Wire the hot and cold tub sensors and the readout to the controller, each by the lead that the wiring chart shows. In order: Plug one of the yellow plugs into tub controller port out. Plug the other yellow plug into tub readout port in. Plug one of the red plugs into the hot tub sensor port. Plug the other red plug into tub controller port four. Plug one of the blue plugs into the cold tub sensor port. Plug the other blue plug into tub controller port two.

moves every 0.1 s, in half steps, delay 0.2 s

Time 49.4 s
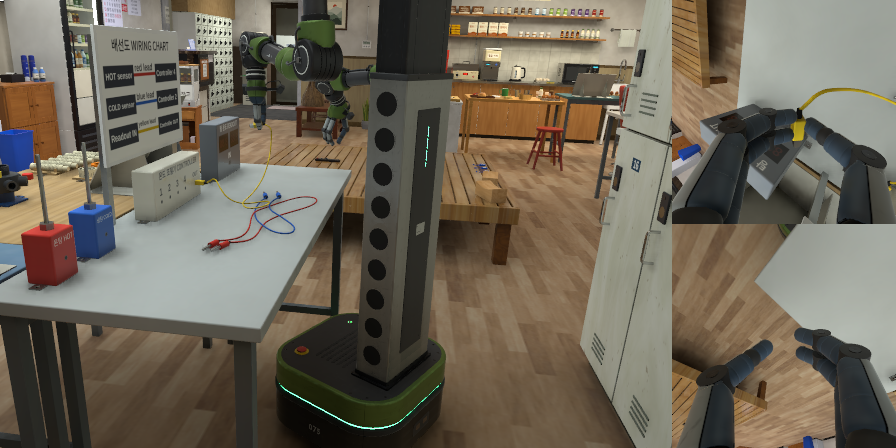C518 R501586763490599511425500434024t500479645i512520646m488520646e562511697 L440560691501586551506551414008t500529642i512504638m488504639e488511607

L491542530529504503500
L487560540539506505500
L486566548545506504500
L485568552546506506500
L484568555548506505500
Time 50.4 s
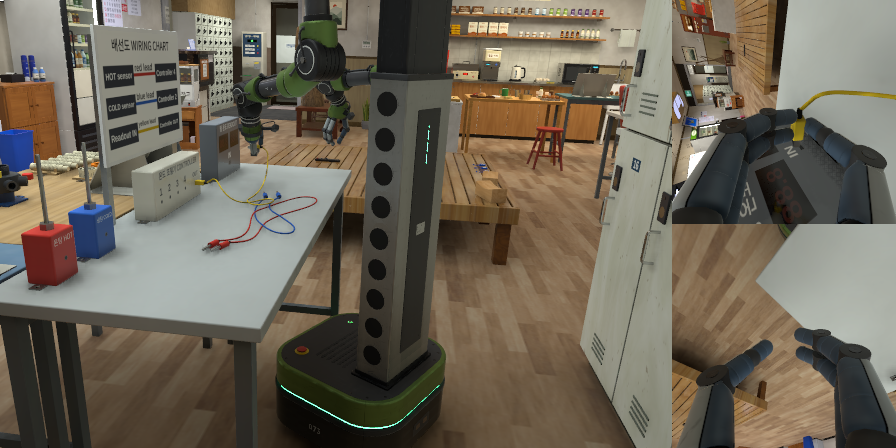C518 R501586764490599511425500434024t500479645i512520646m488520646e562511697 L435582711503548588496588452008t500530642i512505638m488504639e489511609

L466562543542504506500
L460552533530502504500
L461540521517500504500
L474524511
L488510503
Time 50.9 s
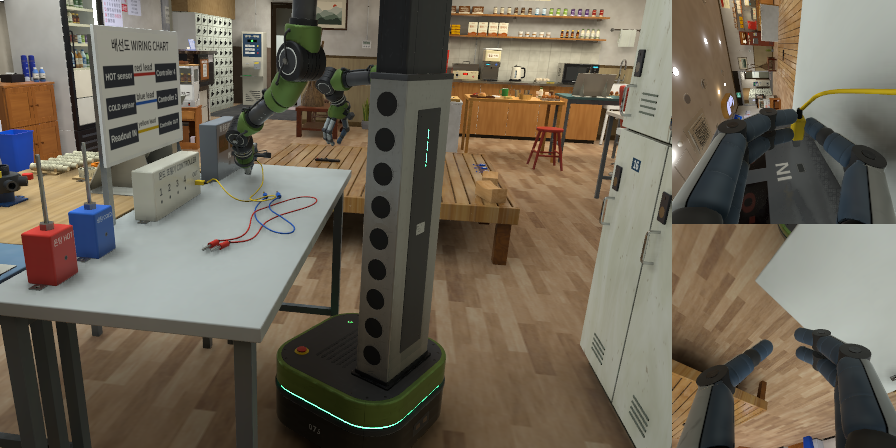C518 R501586764490599511425500434024t500479645i512520646m488520646e562511697 L428595721505519598492598482008t500530642i512505638m488504639e477512623

hold
hold
hold
L487498495
L469496489499500498500
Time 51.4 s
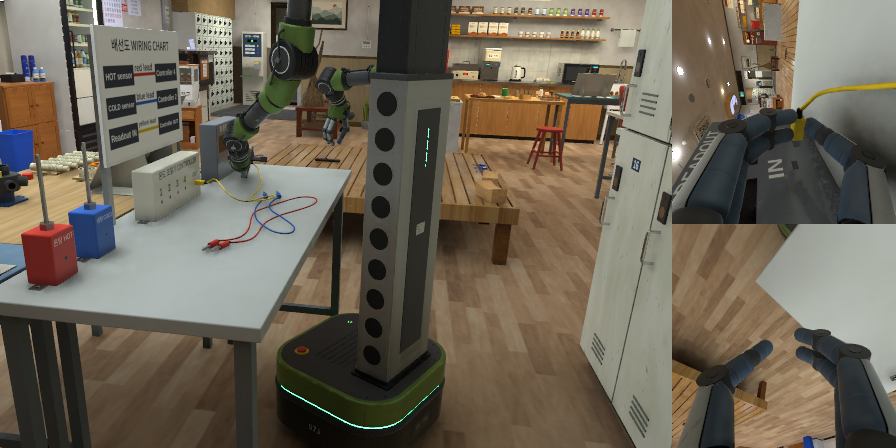C518 R501586763490599511425500434024t500479645i512520646m488520646e562511697 L426597722505518598492598483008t500530642i512505638m488504639e472512627

L461496486
L465496489501500497500
L476498495
L486500502
L491500508
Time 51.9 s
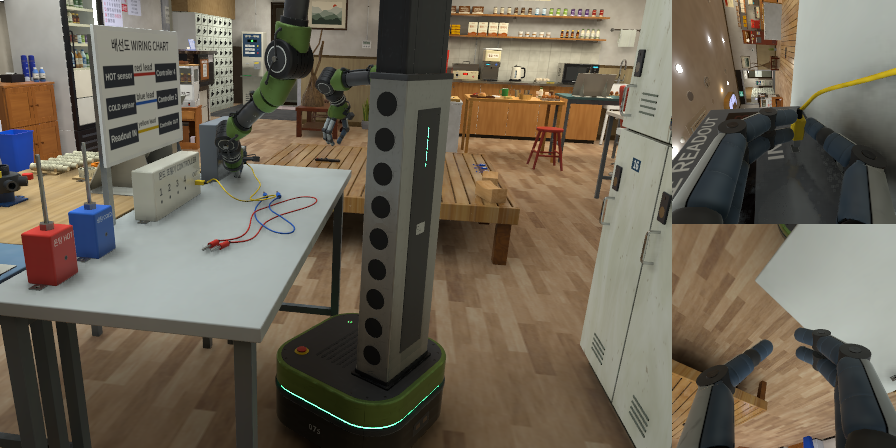C518 R501586764490599511425500434024t500479645i512520646m488520646e562511697 L419597720505518598493598483008t500530642i512505638m488504639e469511629

L493502509
L492500508
L492500506
L490498502
L488498498
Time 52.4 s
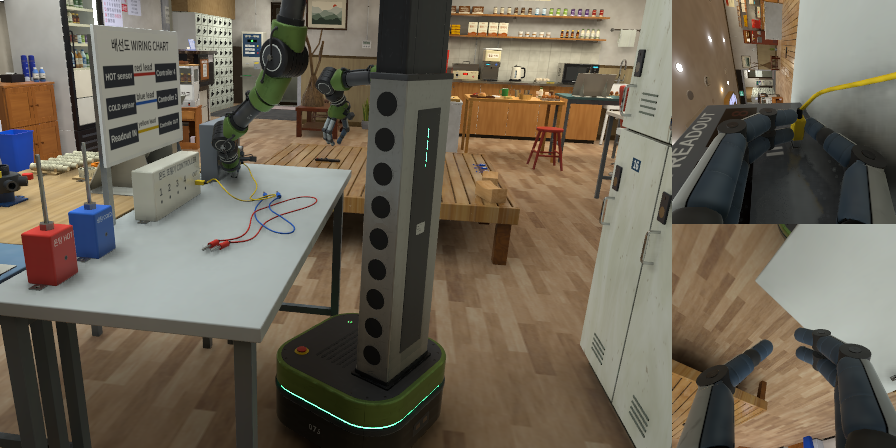C518 R501586763490599511425500434024t500479645i512520646m488520646e562511697 L417598722505517598493598483008t500530642i512505638m488504639e465511632

L490498498500498500500
hold
hold
hold
L491494504496498495500
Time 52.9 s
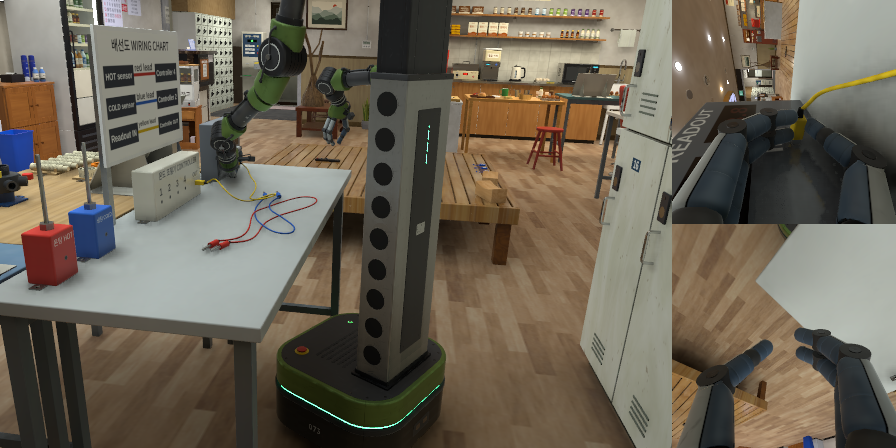C518 R501586763490599511425500434024t500479645i512520646m488520646e562511697 L416598721505518598494598483008t500530643i512505637m488505639e464510632

L487492506493496490500
L483494505494496492500
L482496503
L478496505498498501500
L476494506
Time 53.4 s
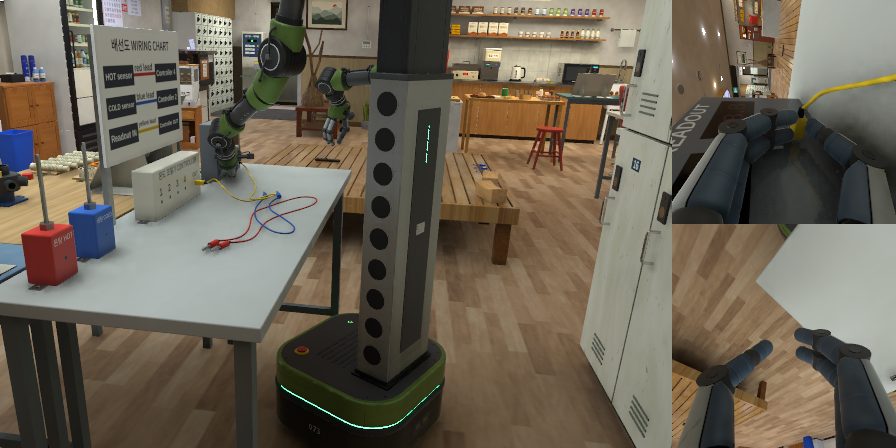C518 R501586763490599511425500434024t500479645i512520646m488520646e562511697 L415597722504521598499598479008t500530643i512506637m488505638e463510633

hold
L488496503
L498496501
L511496500
L513496499
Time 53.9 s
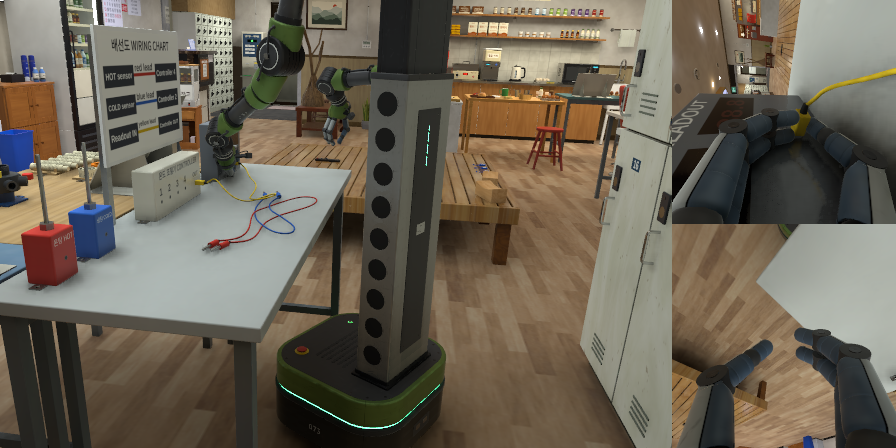C518 R502586763490599511425500434024t500479645i512520646m488520646e562511697 L413597722504522598499598478008t500531643i512507636m488505638e462510633

hold
hold
L507498497500502500500
L506498498
hold
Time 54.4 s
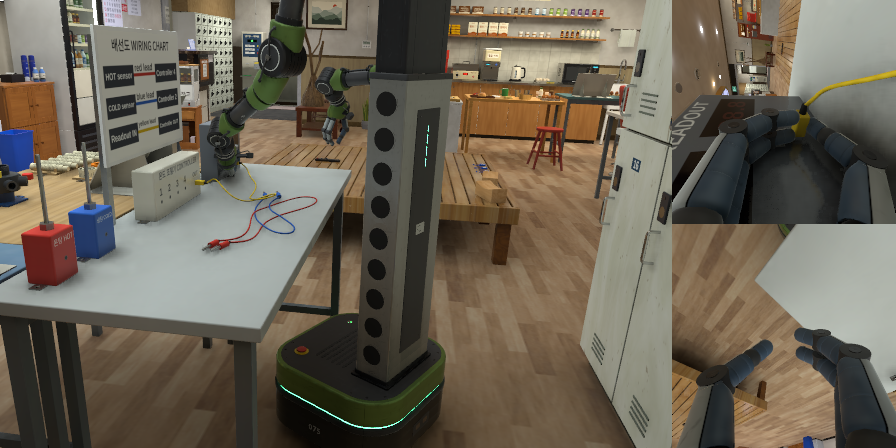C518 R501586763490599511425500434024t500479645i512520646m488520646e562511697 L414597722503521598499598479008t500531643i512507636m488506638e464510632

hold
L500500500502496499500
L496500502502492499500
L493500503502490499500
L490498502
hold
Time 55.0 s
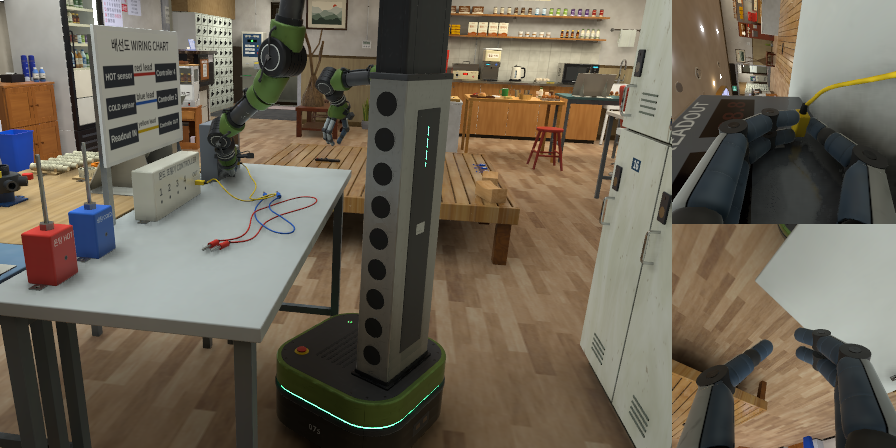C518 R501586763490599511425500434024t500479645i512520646m488520646e562511697 L414597722502521598499598479008t500531643i512507636m488506638e464510632

L496498502
hold
hold
hold
hold
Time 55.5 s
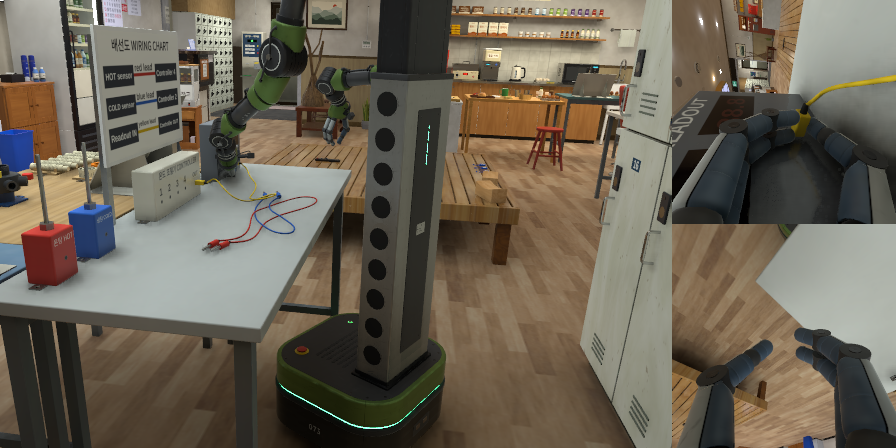C518 R501586763490599511425500434024t500479645i512520646m488520646e562511697 L414597722500521598501598479008t500531643i512507636m488506638e464510632

Lt500505504i500482509m500481509
Lt500504505
Lt500502505i500482509m500481508
Lt500501502i500481507m500480507
Lt500499499i500488504m500480506
Li500493501m500479505
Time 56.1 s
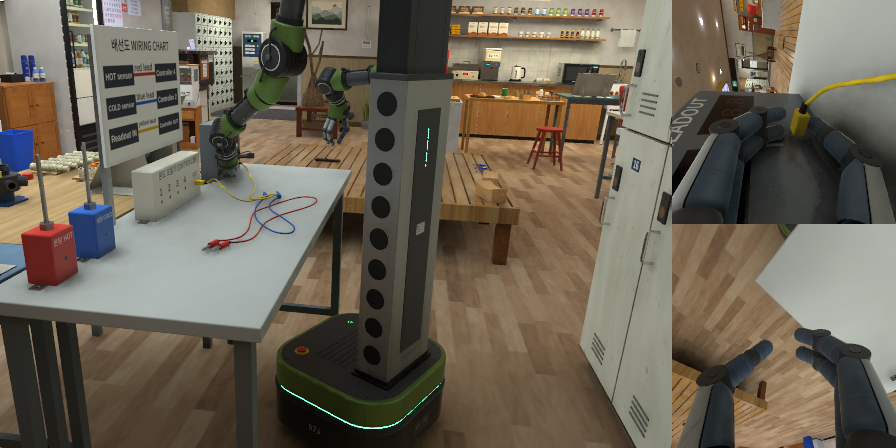C518 R501586764490599511425500434024t500479645i512520646m488520646e562511697 L413598722500521598500598479025t500535647i512492644m488493644e464510632

Lt500499498i500499500m500482503
Li500501499m500486500
Lt500500499m500491498
Lm500497497
Lm500505497
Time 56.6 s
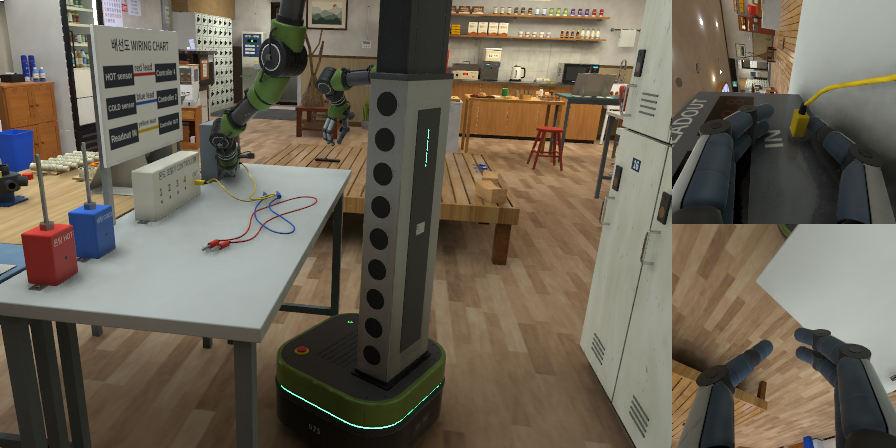C518 R501586763490599511425500434024t500479645i512520646m488520646e562511697 L414598722500521598500598479038t500533646i512481647m488476649e464510632

Lm500511497
Lm500514498
R497498497500498500500t500498500i500502500m500501500 L497498497m500512500
R470498491500492500500 L499498487m500509502
R438496483500484500500 L500496480m500509501
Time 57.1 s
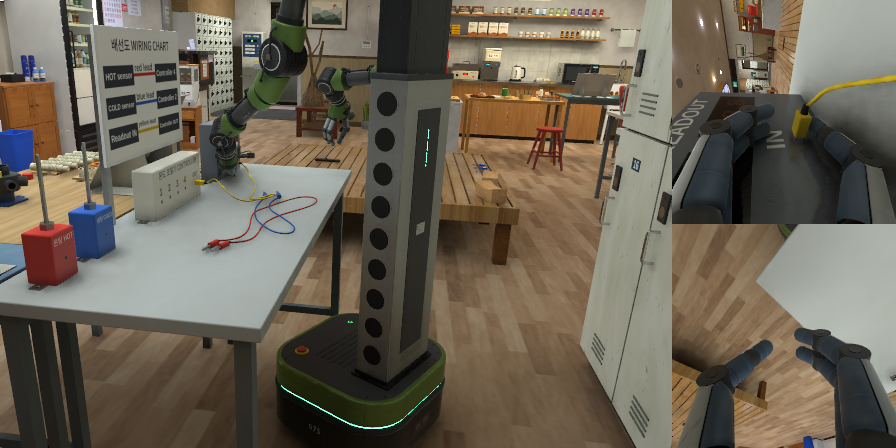C518 R501586764490599511425500434024t500479645i512520646m488520646e562511697 L414597723500521598500598479036t500534645i512482647m488479646e464510632

R405492476500476500500 L501494467m500507501
R387490470500470500500 L502488460m500502500
R377490468500466500500 L516470462m500495499
R375490467500466500500 L536452472m500491498
R377490468498468501500 L558440477i500499500
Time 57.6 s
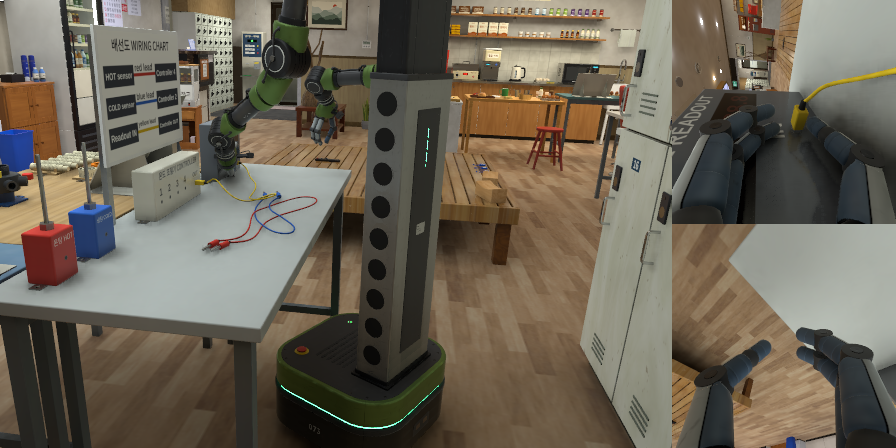C518 R487585760489599510434500425027t500477645i512522646m488521646e557512703 L413596718499521598500598479031t500534645i512482647m488489648e467511629

R386490469498470501500 L574442479m500495500
R399492474498472501500 L579454481m500498500
R412492477500476500500 L576468485502500499500
R427494482500480500500 L566480487
R441494484498484501500 L556488489
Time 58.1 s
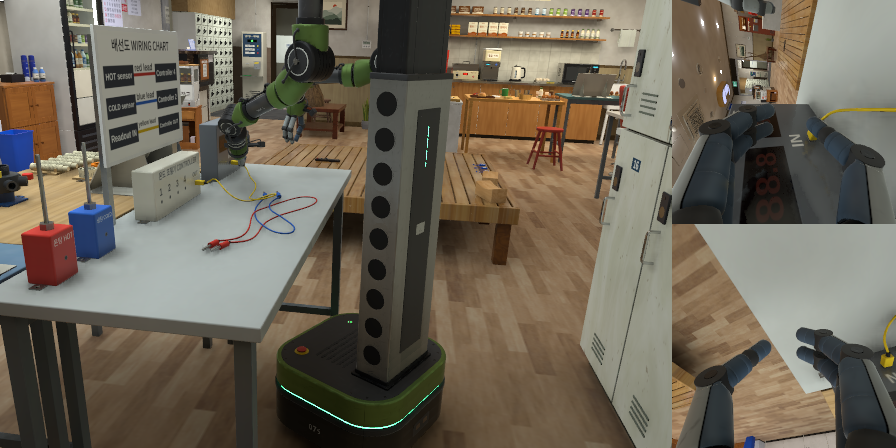C518 R460583753488599507455500411027t500477645i512522646m488521646e540512709 L425585713499521598500598479036t500534645i512481647m488481647e485512617

R466496491498490501500 L536494493
R485498496
R499498498501498502500
R502498499
hold
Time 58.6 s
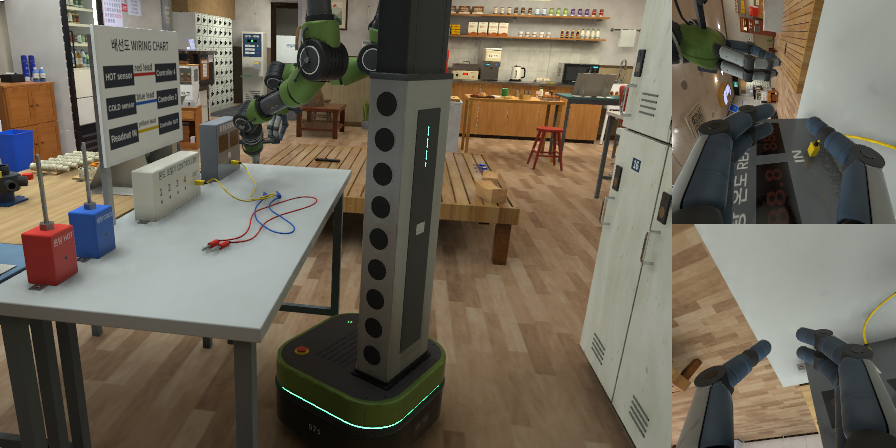C518 R448583750487599505465500406027t500477645i512522646m488521646e532511711 L436583711499521598501598479036t500534645i512481647m488481647e492511609

B500500501
B500500510
B500500526
B500500544
B500500556
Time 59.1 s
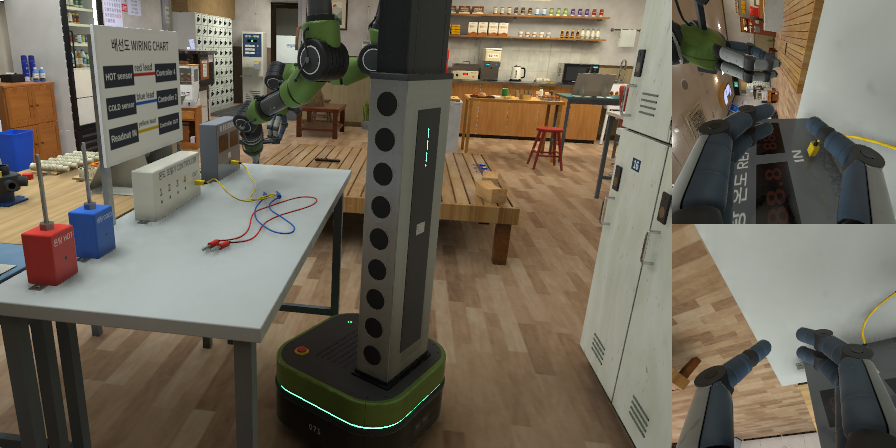C518 R447583749487599505466500406027t500477645i512522646m488521646e532511711 L435583710498521598501598479036t500534645i512481647m488481647e492511609

B500500563
B500500563
B500500556
B500500543
B500500525
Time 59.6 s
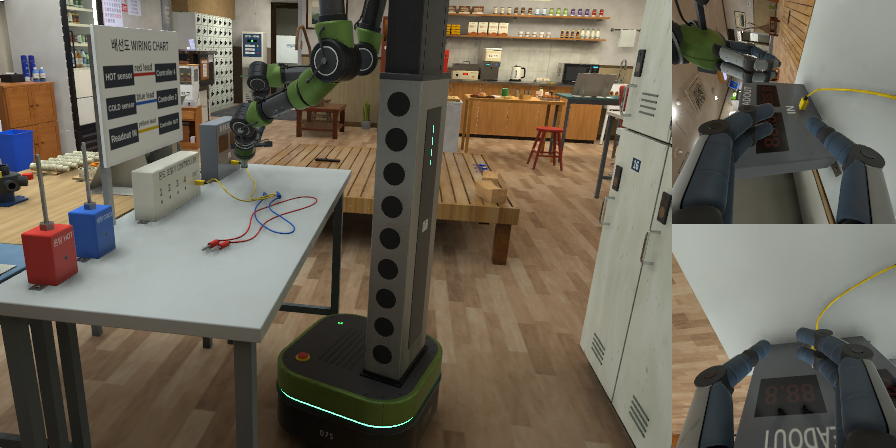C518 R429583731486599502485500401027t500477645i512522646m488521646e520511710 L425583690479521596505598480036t500534645i512481647m488481647e501511603

hold
hold
hold
hold
hold
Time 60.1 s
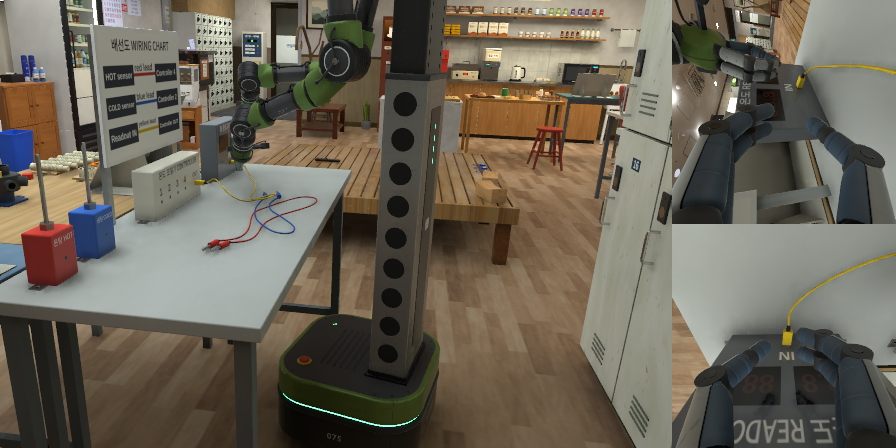C518 R423583722486599501494500400027t500477645i512522646m488521646e515511709 L422583681471521593506598480036t500534645i512481647m488481647e505511600

hold
R488516499
R474532499
R466540498500498500500
R470536499
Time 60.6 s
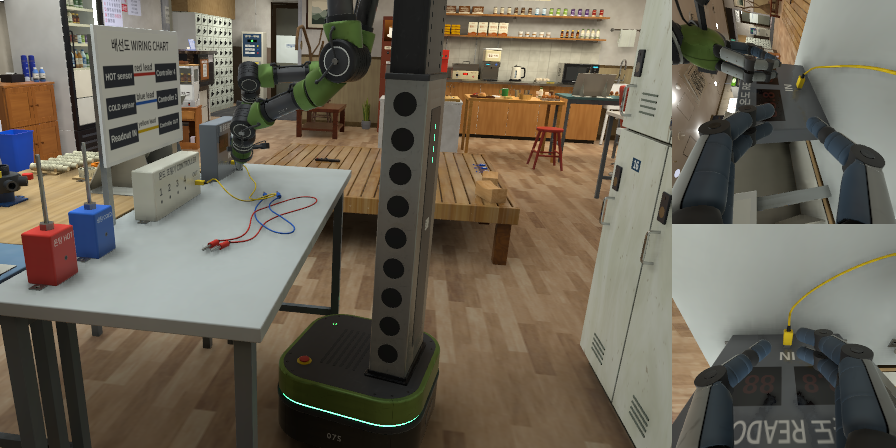C518 R423583722486599501494500400027t500477645i512522646m488521646e514511709 L423583681471521593506598480036t500534645i512481647m488481647e505511600

R482522498
hold
hold
hold
hold
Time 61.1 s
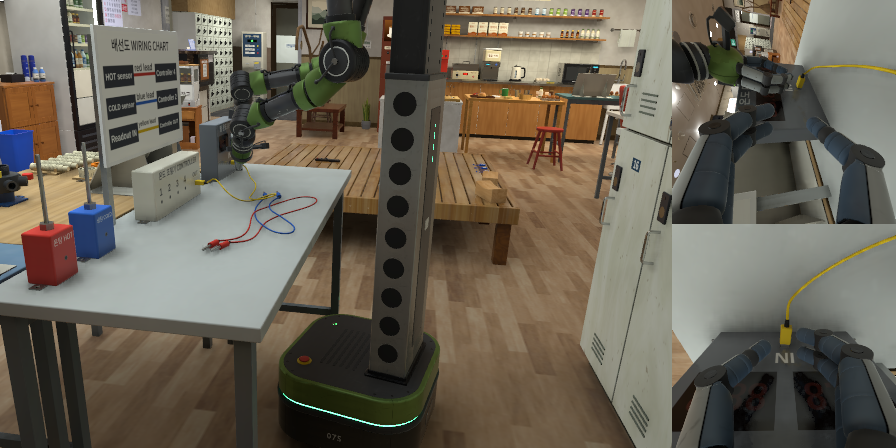C518 R417590722486599501495500400027t500477645i512522646m488521646e506509709 L422583681471521593507598480036t500534645i512481647m488481647e505511600

R500522500
R498544500
R496556500
R496548500
R498530500
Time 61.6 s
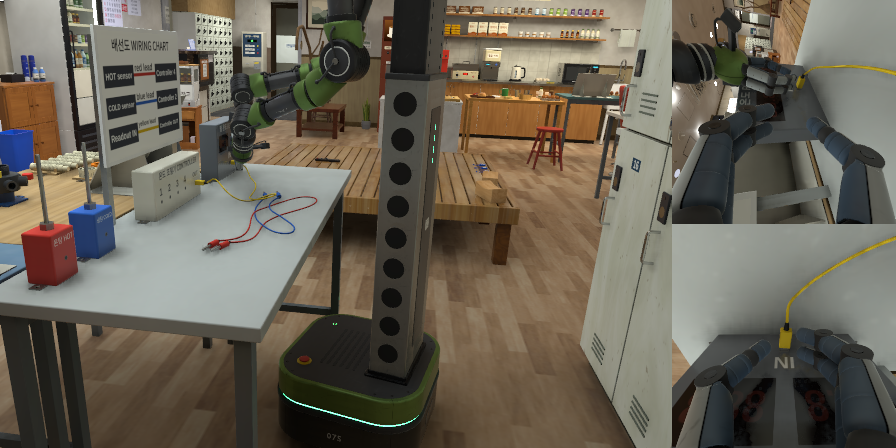C518 R417593722486599501495500400027t500477645i512522646m488521646e505509709 L423583681471521593506598480036t500534645i512481647m488481647e505511600

hold
R502502500
hold
hold
Rt500504500i500496500m500497500
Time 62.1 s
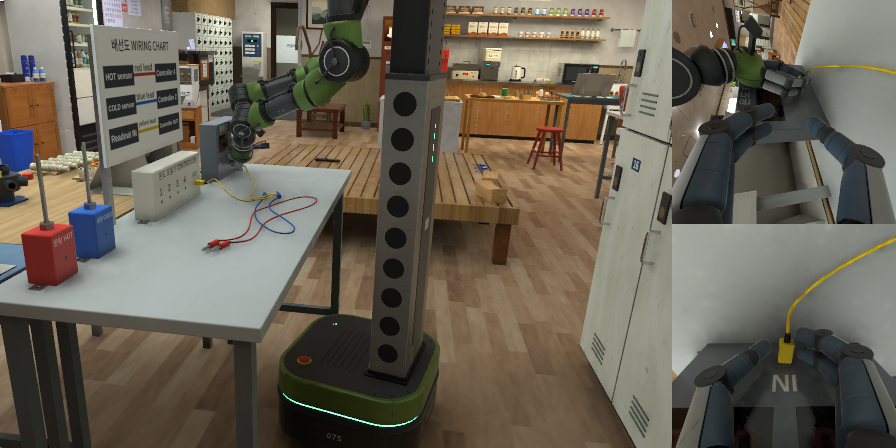C518 R416600722486599501495500400027t500477645i512522646m488521646e501507708 L423583681471521593506598480036t500534645i512481647m488481647e505511600

Rt500505500i500495500m500496500
hold
Rt500505500i500495500m500496500
Rt500505500i500495500m500496500
Rt500505500i500495500m500496500
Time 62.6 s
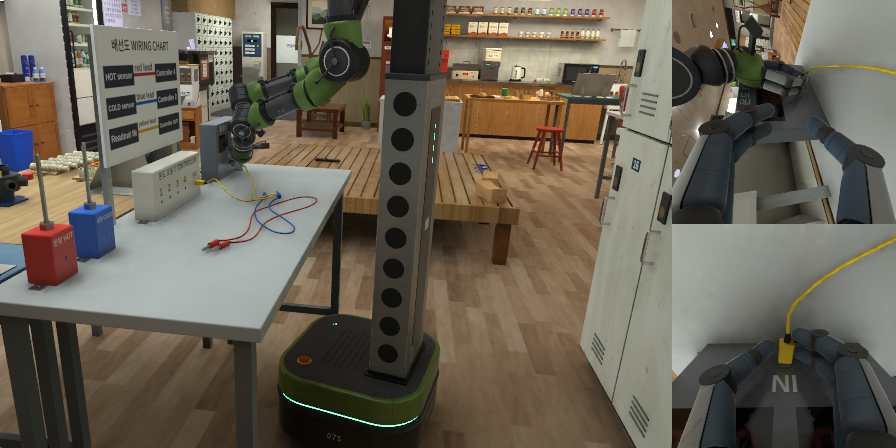C518 R416600722486599501495500400019t500482645i512517646m488518646e501507708 L422583681471521593506598480036t500534645i512481647m488481647e505511600

Rt500505500i500495500m500496500
Rt500501500i500499500m500501500
Rt500510495i500492496m500492497
Rt500521489i500484492m500484493
Rt500527484i500478489m500478490
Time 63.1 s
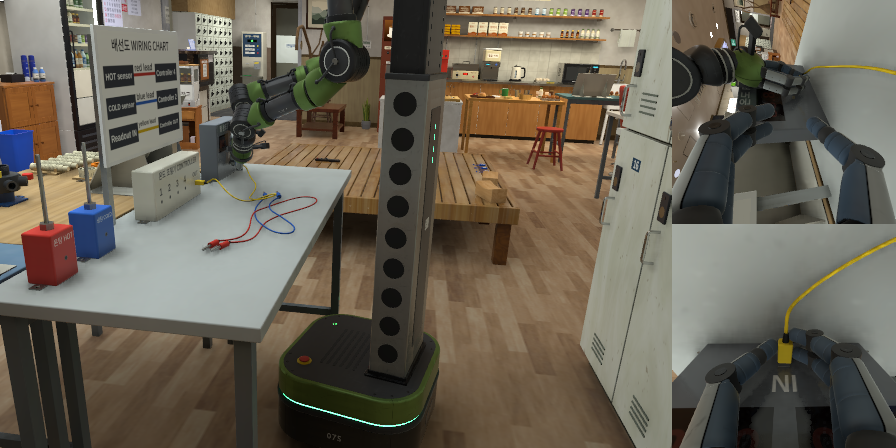C518 R416600722486599501495500400012t500486646i512514647m488515647e501507708 L423583681471521593506598480036t500534645i512481647m488481647e505511600

Rt500526485i500478490m500478490
Rt500521489i500483493m500482493
R500498500t500518491i500485494m500485494
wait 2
Rt500519490i500484493m500484493
hold
Rt500522489i500482492m500481492
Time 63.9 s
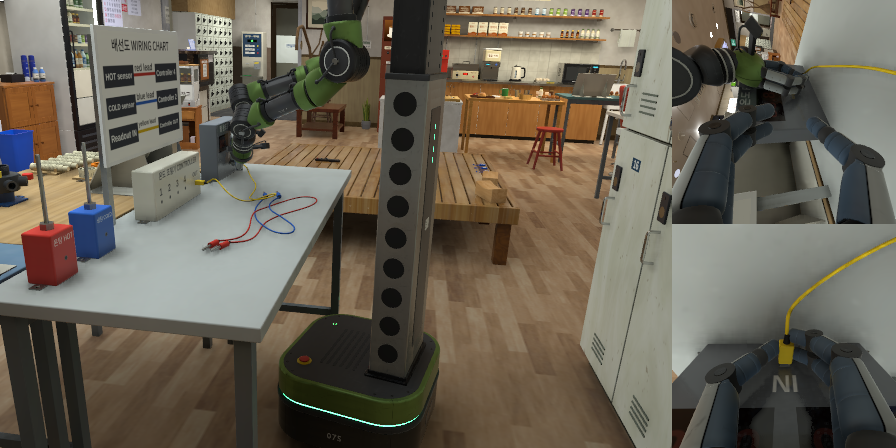C518 R416600722486599501495500400007t500489644i512512646m488514646e501507708 L423583681471521593506598480036t500534645i512481647m488481647e505511600

Rt500524487i500480491m500479491
Rt500525485i500479490m500478490
R494500501
R488502501498502502500t500525486
R484502502
R480500502
R476498503
R474498505
hold
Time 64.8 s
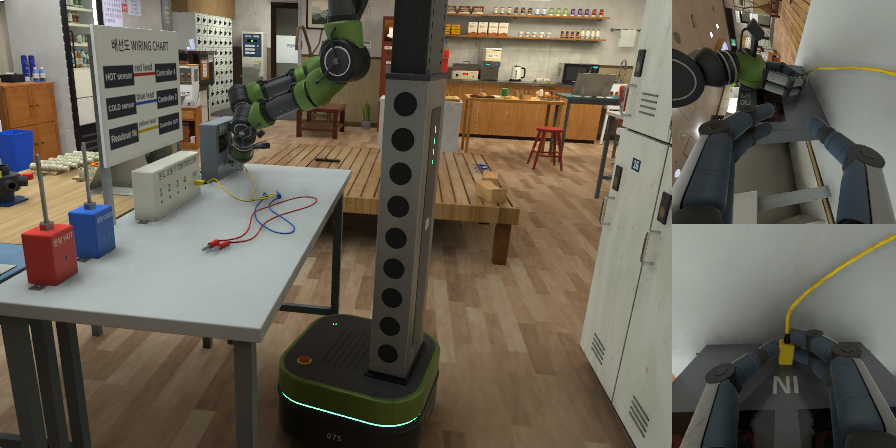C518 R415601722486599500494499400007t500489644i512512646m488514646e499507709 L423583681471521594506598480036t500534645i512481647m488481647e505511600

R480498502
R494496499
R506496497500500502500
R508498497
hold
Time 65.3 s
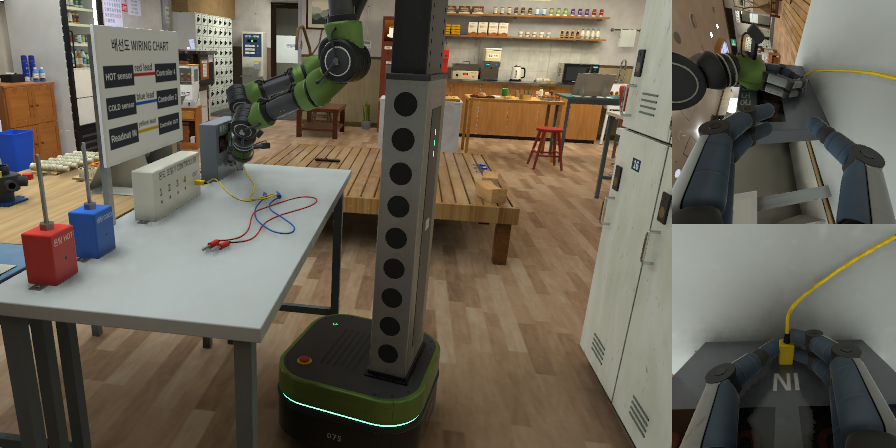C518 R414601723486599500494499400007t500489644i512512646m488514646e498506709 L423583681471521594506598480036t500534645i512481647m488481647e505511600

hold
hold
R502498500 L503500470495498493500t500496500i500499500
R500498500t500517491i500486494m500485494 L499504440488494485500t500488500
R500496500t500502498i500498498m500497498 L497508408481492476500t500488500
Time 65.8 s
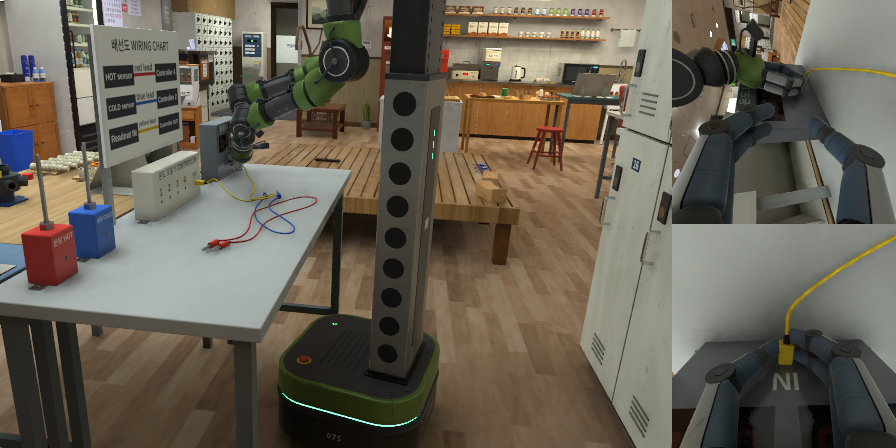C518 R415601723485599500494499400007t500489644i512512646m488514646e499507709 L422583681471521593507598480036t500534645i512481647m488481647e505511600

R502490498t500492502i500507501m500505501 L496508394479490472500t500497499i500503499m500502499
R506476499t500490502i500509501m500506501 L497508384474488471500t500492497i500508497m500508497
R514460500t500490502i500509501m500506501 L500508379473486471500t500498500i500499500m500499500
R527448505t500495501i500505501 L502508377473486471500t500497501
R542446513500502498500t500499500i500501500m500501500 L504508377471484471500
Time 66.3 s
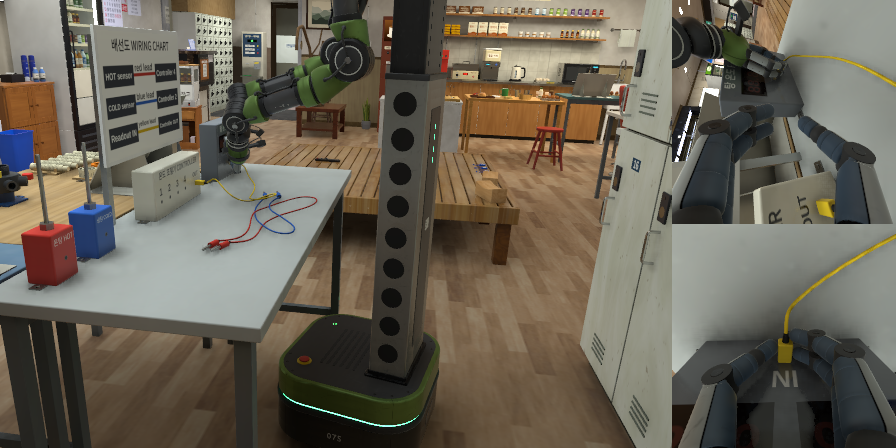C518 R415599722485599500494499400017t500483645i512516646m488517646e500507709 L422585662471537588524592469024t500524645i512483646m488483646e510510604

R552450534499504494500 L506508377471484473500
R561458557501508488500 L508508376469484473500
R559470574500510486500 L508508376469482475500
R554482580500512486500 L508506378469482475500
R545494575498512486500 L512506378469482477500
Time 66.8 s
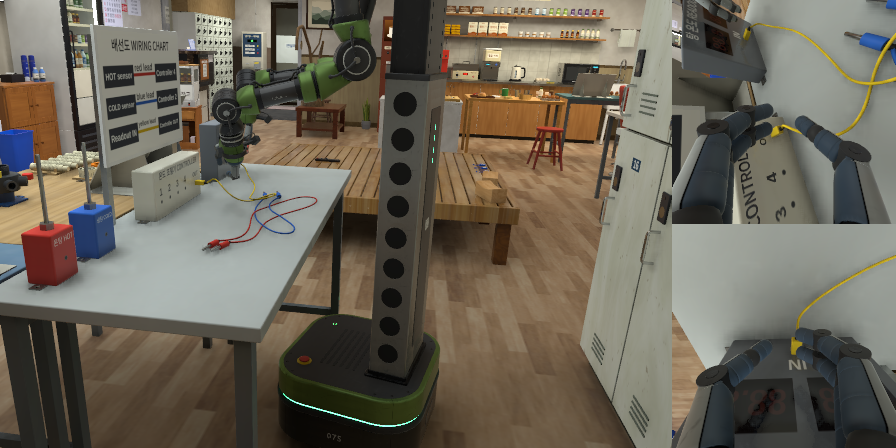C518 R423588728488599500492499400025t500478646i512521647m488520647e512510710 L423587634472561574547576455024t500521646i512480647m488480646e511510610

R538498568499510488500 L514506378467482478500
R531498557501508490500 L514506378467480480500
R525498545501506492500 L514506378467480480500
R517498528 L514506376467478480500
L516506375467478480500
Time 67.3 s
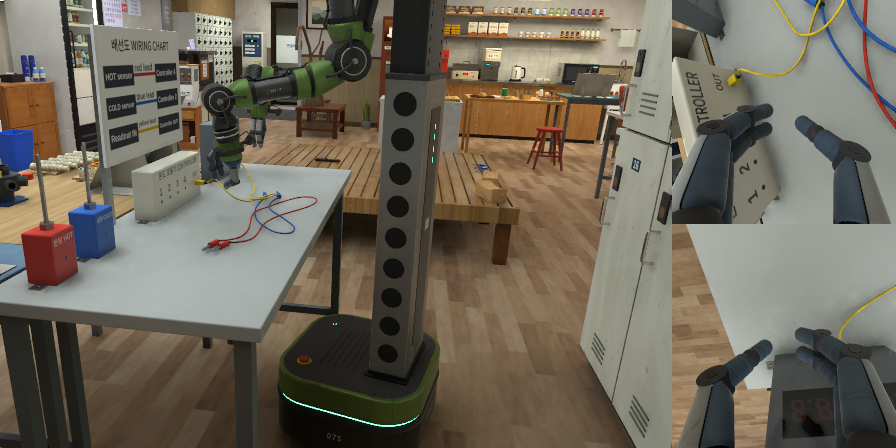C518 R433586744498600500484500401025t500478646i512520647m488520647e515511713 L426589607475580554565555448024t500521646i512480647m488480646e506511613

L514504376467478480500
L514506378467478480500
L514506378467478480500
L512506380469480479500
L511504384472480481500
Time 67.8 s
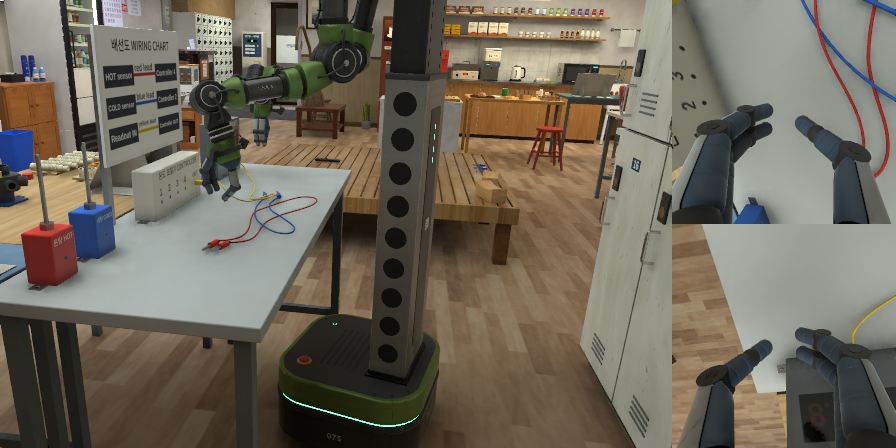C518 R435586747500600500482500402025t500478646i512520647m488520647e514511713 L429591579481594530581532450024t500521646i512480647m488480646e498512612

L508504392472482481500
L507504403476484483500
L504504415478486484500
L504504429483488488500
L502502445485492492500
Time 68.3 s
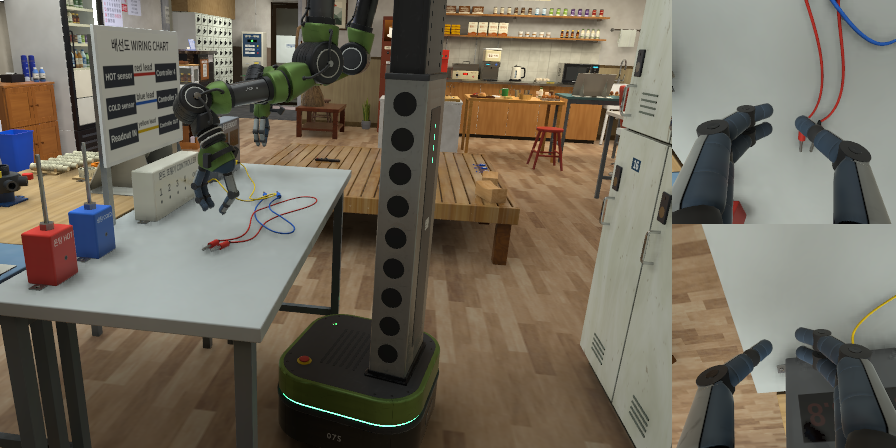C518 R435586747500600500482500402025t500478646i512520647m488520647e514511713 L432593554493599508591510459024t500521646i512480647m488480646e487512606

L502500466
L502498486496498496500
hold
L502498500
hold
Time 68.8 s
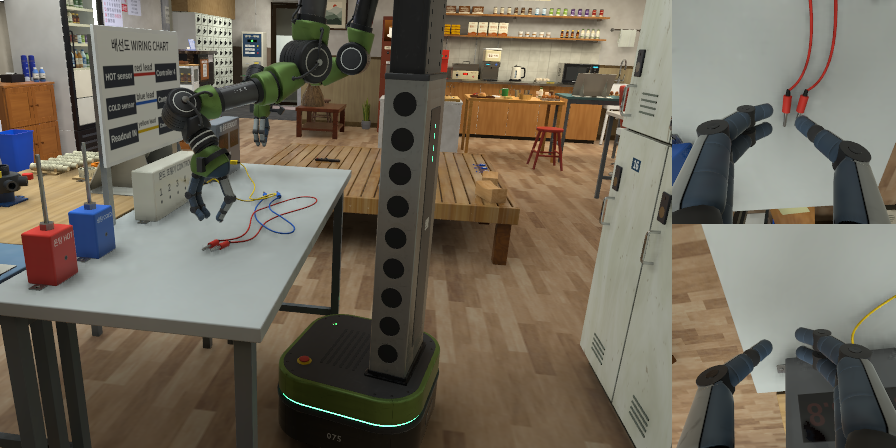C518 R435586747500600500482500402025t500478646i512520647m488520647e514511713 L432594543499600499593500464024t500521646i512480647m488480646e481512601

L502502500
L500520504
L499540506498500502500
L499554508
L501554506
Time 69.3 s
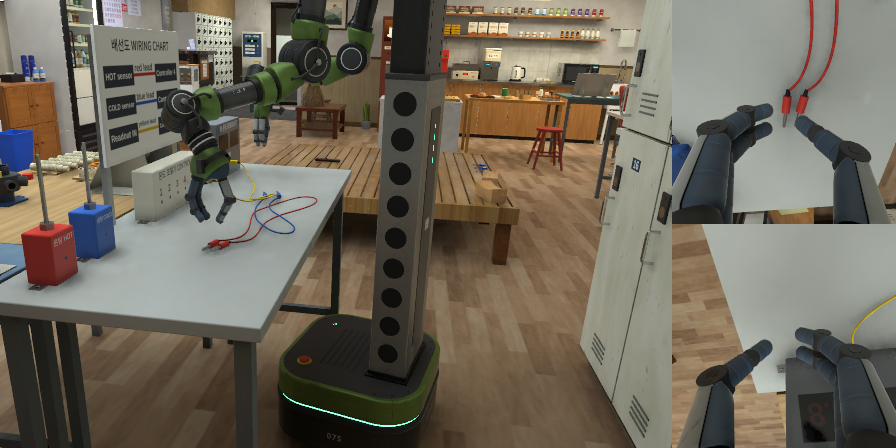C518 R435586747500600500482500402025t500478646i512520647m488520647e514511713 L432596543500600498593500464024t500521646i512480647m488480646e481511600

L500546504
L502536502
L504526502
L508518499
L508512499
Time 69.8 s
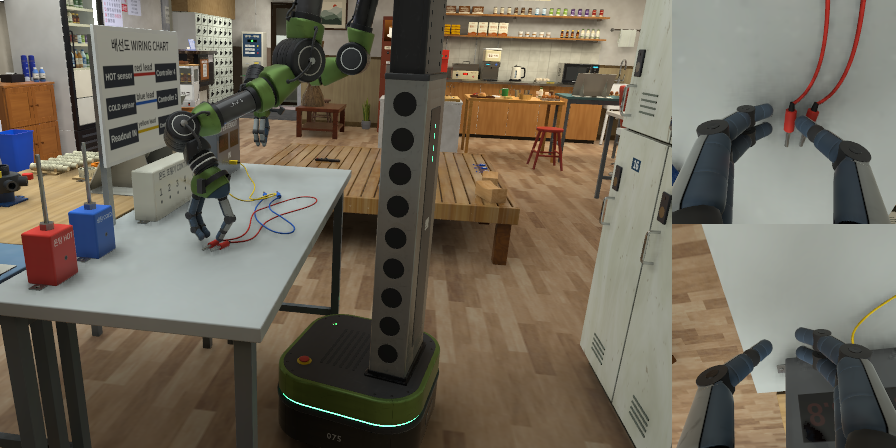C518 R435586747500600500482500402025t500478646i512520647m488520647e514511713 L432607544499600498593500464024t500521646i512480647m488480646e477511598

L508510497
hold
hold
Lt500501500i500501500
hold
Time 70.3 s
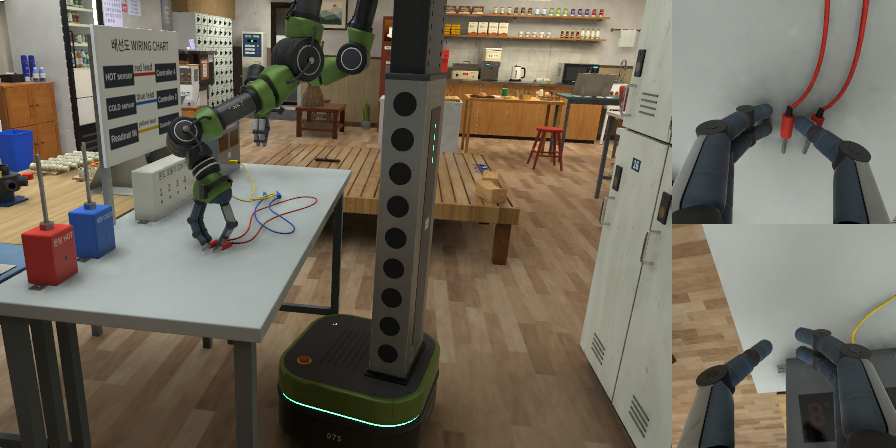C518 R435586747500600500482500402025t500478646i512520647m488520647e514511713 L433609543499600498593500464023t500520645i512479647m488480646e476511597

hold
Lt500502500
hold
Li500501500
Lt500501501
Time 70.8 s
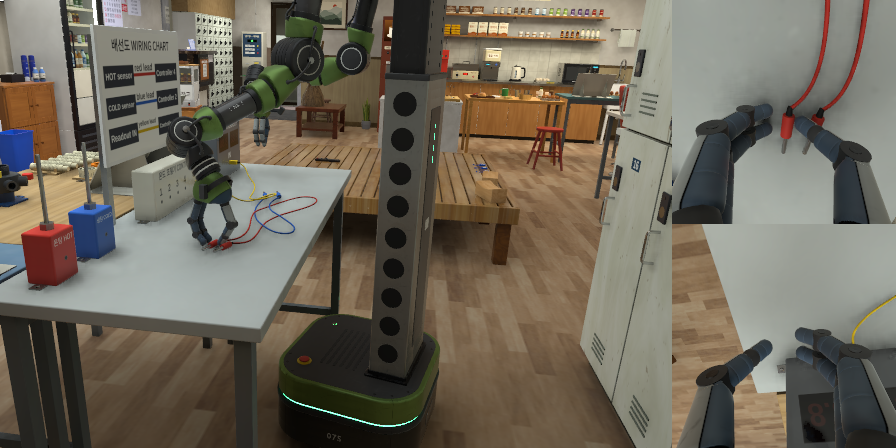C518 R435586747500600500482500402025t500478646i512520647m488520647e514511713 L433609543499600498593501464024t500521645i512479646m488480646e476511597

hold
Lt500497499i500503499m500503499
L504502502t500493497i500506498m500506498
L508500499t500487495i500511497m500511497
L510498499t500485494i500512496m500512496
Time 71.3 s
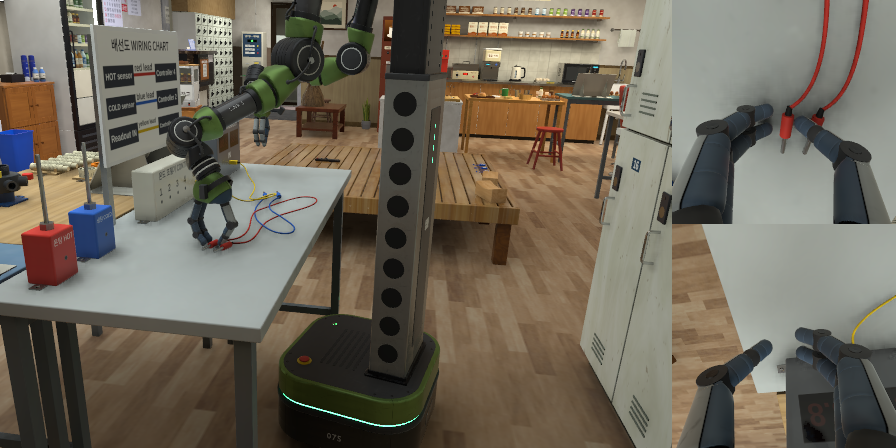C518 R435586747500600500482500402025t500478646i512520647m488520647e514511713 L433609543499600498593500464022t500520645i512481646m488481646e476511597

Lt500488496i500510497m500510497
L506500501t500490497i500508498m500509497
Li500508498
Lt500490496i500509497m500510497
hold
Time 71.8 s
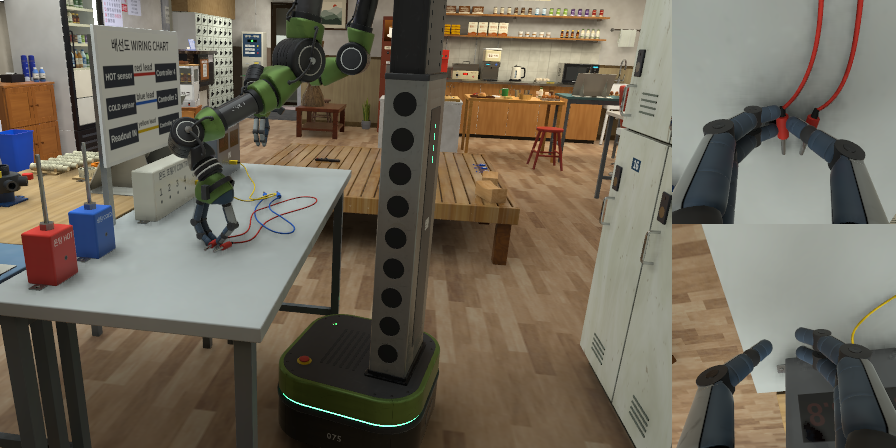C518 R435586747500600500482500402025t500478646i512520647m488520647e514511713 L434609543499600498593500464006t500511642i512488644m488487645e477511597

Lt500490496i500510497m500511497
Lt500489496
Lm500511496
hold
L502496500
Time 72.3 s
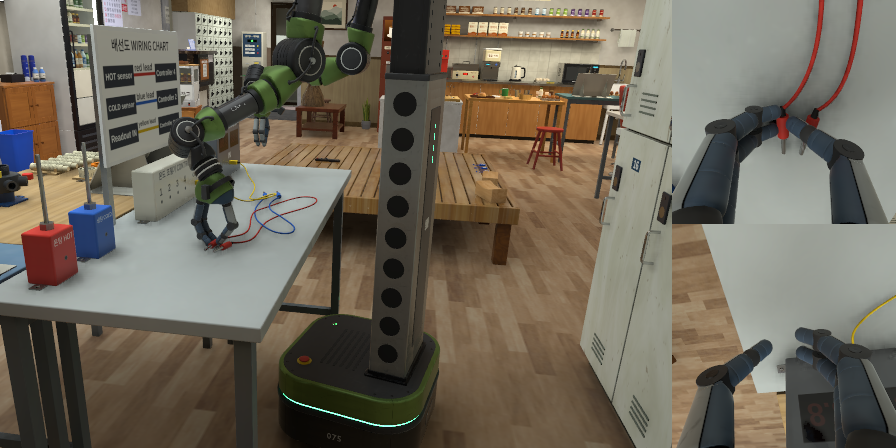C518 R435586747500600500482500402025t500478646i512520647m488520647e514511713 L434609543499600498593500464005t500511643i512488645m488488645e477511597

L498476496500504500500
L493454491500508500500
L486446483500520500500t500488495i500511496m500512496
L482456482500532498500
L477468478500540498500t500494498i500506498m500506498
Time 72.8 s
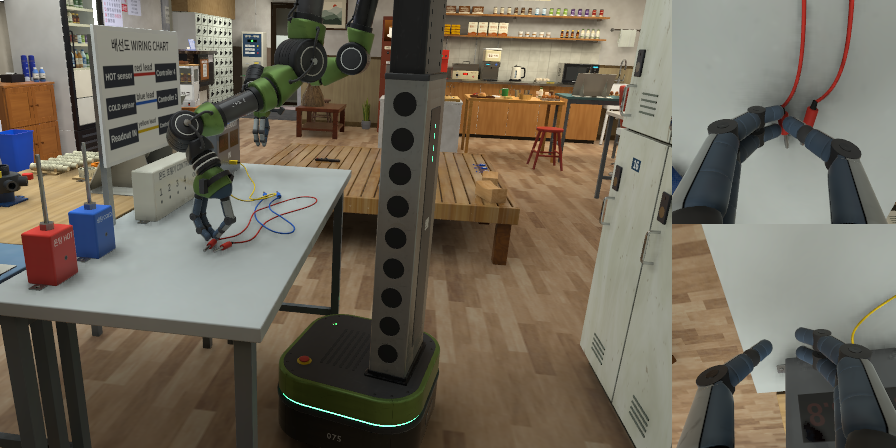C518 R435586747500600500482500402025t500478646i512520647m488520647e514511713 L433604542499600498592500461000t500504640i512494643m488494643e478511598

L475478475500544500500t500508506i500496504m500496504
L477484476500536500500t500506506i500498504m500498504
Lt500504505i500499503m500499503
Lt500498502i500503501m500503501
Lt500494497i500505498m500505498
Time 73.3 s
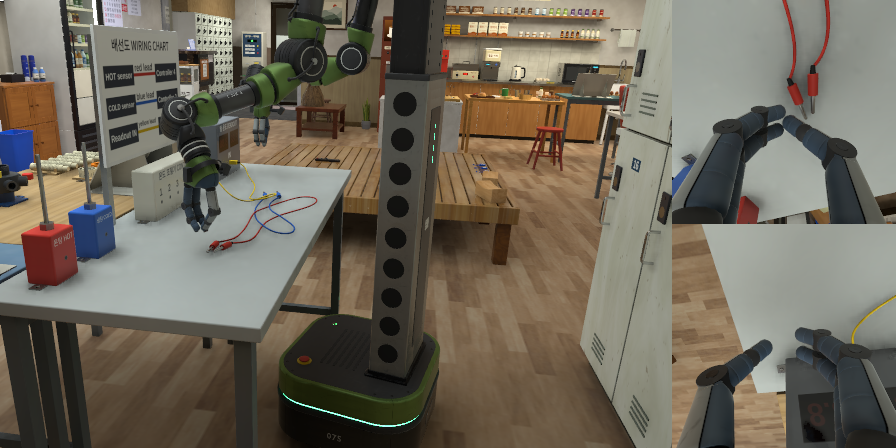C518 R435586747500600500482500402025t500478646i512520647m488520647e514511713 L428598537499600499578500437000t500508645i512493646m488493647e478511598

Lt500489494i500509496m500509496
L506502503500488500500t500495496i500504497m500504497
L513506507500476500500t500506500i500493500m500493500
L517510508500464500500t500515502i500485501m500485501
L519512510500460500500t500516502i500484501m500484501
